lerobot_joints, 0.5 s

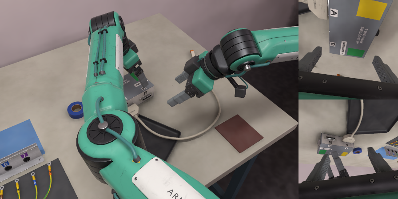R joints 79 19 -82 99 -122 65 -141, 639 88 162, 44 43 -79, -69 72 0, 81. L joints 82 16 -81 41 97 -77 -58, 818 131 101, 6 -34 -94, 99 16 0, 110. Torso joints 652. Camera 205 419 711, 59 -33 -74, -49 -87 0
{"right_j1.pos": 79.4, "right_j2.pos": 18.7, "right_j3.pos": -82.0, "right_j4.pos": 98.6, "right_j5.pos": -122.5, "right_j6.pos": 64.7, "right_j7.pos": -141.2, "right_grip.pos": 74, "left_j1.pos": 82.2, "left_j2.pos": 15.8, "left_j3.pos": -81.1, "left_j4.pos": 41.2, "left_j5.pos": 97.0, "left_j6.pos": -77.2, "left_j7.pos": -58.1, "left_grip.pos": 100, "t1.pos": 651.8}

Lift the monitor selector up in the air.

{"right_j1.pos": 79.4, "right_j2.pos": 18.7, "right_j3.pos": -82.0, "right_j4.pos": 98.6, "right_j5.pos": -122.5, "right_j6.pos": 64.7, "right_j7.pos": -141.2, "right_grip.pos": 74, "left_j1.pos": 80.3, "left_j2.pos": 11.6, "left_j3.pos": -81.0, "left_j4.pos": 35.9, "left_j5.pos": 95.8, "left_j6.pos": -75.8, "left_j7.pos": -60.1, "left_grip.pos": 100, "t1.pos": 651.8}
